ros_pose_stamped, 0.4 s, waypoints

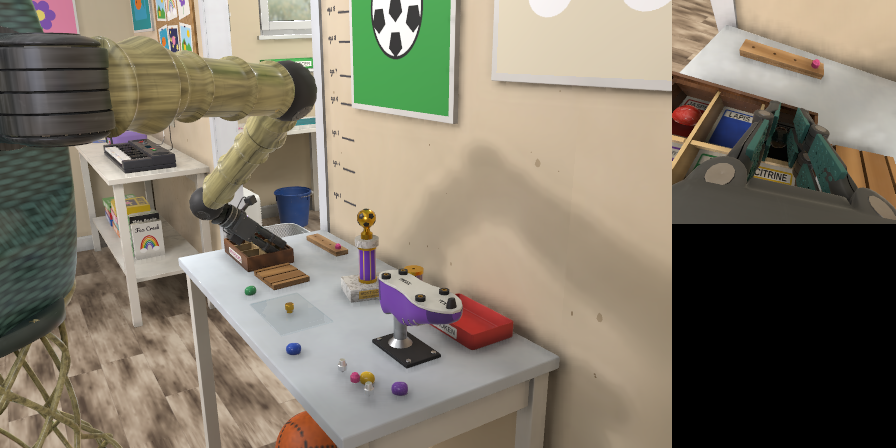R 888 39 805, 64 -42 -64, -55 -84 0, 21. Base. Camera -407 -877 1344, 84 46 -29, 48 -88 -3
pose: {position: {x: 0.8882, y: 0.0393, z: 0.8045}, orientation: {x: 0.869, y: -0.259, z: 0.405, w: 0.121}}
gripper: {position: 0.0208}
base: {forward: 0.0000, left: 0.0000, turn_left: 0.000}

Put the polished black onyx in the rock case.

pose: {position: {x: 0.8882, y: 0.0385, z: 0.8033}, orientation: {x: 0.869, y: -0.259, z: 0.405, w: 0.120}}
gripper: {position: 0.0000}
base: {forward: -0.0002, left: 0.0000, turn_left: 0.000}
